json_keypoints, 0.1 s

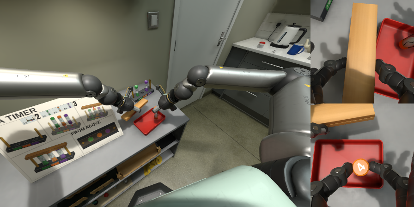R 525 -148 113, 46 33 -82, 56 -83 -3, 20, tips 0 -22 144, 23 84 143, 0 16 146, -23 84 143. L 569 -26 98, 35 -42 -84, -74 -67 3, 35, tips 0 25 144, 23 -77 145, 0 -28 146, -23 -78 145. Base. Camera 133 -24 566, 68 -20 -71, -28 -96 0
{"right": {"points": [470.5, -188.2, 211.9, 514.2, -131.2, 113.6, 536.7, -164.8, 112.4], "thumb": [0.0, -21.9, 144.3], "index": [23.0, 84.0, 143.1], "middle": [0.0, 16.2, 146.1], "ring": [-23.0, 84.0, 143.1]}, "left": {"points": [526.6, 24.6, 198.9, 548.4, -44.1, 99.1, 589.1, -7.4, 97.7], "thumb": [0.0, 24.9, 144.3], "index": [23.0, -77.3, 145.2], "middle": [0.0, -27.6, 145.9], "ring": [-23.0, -77.5, 144.9]}, "base": [0.0, 0.0, 0.000]}

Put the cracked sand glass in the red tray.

{"right": {"points": [470.3, -188.7, 201.7, 518.3, -137.8, 103.4, 532.6, -159.1, 102.7], "thumb": [0.0, -11.7, 140.7], "index": [23.0, 88.7, 139.2], "middle": [0.0, 0.4, 140.2], "ring": [-23.0, 88.7, 139.2]}, "left": {"points": [526.2, 25.0, 199.2, 553.6, -38.9, 99.4, 583.2, -12.2, 98.3], "thumb": [0.0, -6.5, 129.6], "index": [23.0, -78.2, 145.0], "middle": [0.0, 19.4, 121.0], "ring": [-23.0, -77.8, 144.9]}, "base": [0.0, -0.1, 0.000]}
